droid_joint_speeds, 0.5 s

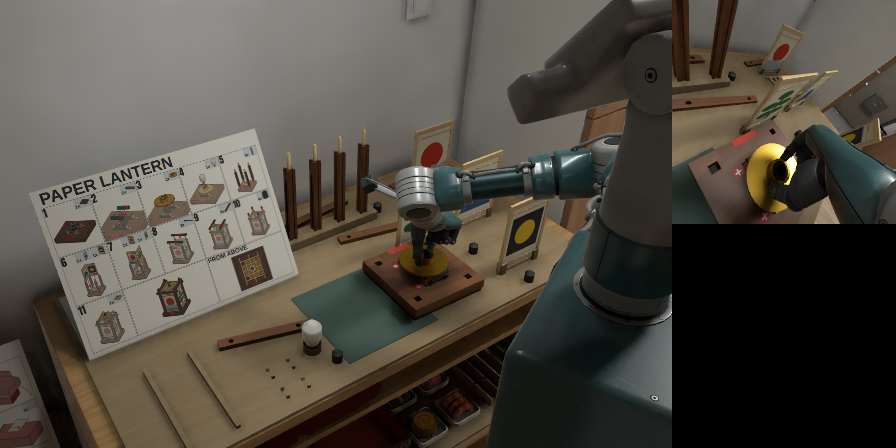R joints 30 76 -49 104 41 -93 120, 427 -478 81, 2 2 -100, -1 -100 -2, 18, tips 16 24 124, 16 68 125, 6 45 63, -10 43 56, -22 42 51. Torso joints 696. Base. Camera 28 486 881, 43 -69 -58, -85 -53 0

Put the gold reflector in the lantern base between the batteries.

[0.00, 0.00, 0.00, 0.00, 0.00, 0.00, 0.00, 0.76, -0.003, -0.047, 0.011, -0.006, 0.047, 0.013, 0.000, 0.000, 0.000, 0.000, 0.000, 0.000, 0.000, 0.000, 0.000, 0.000, 0.000, 0.000, 0.000]
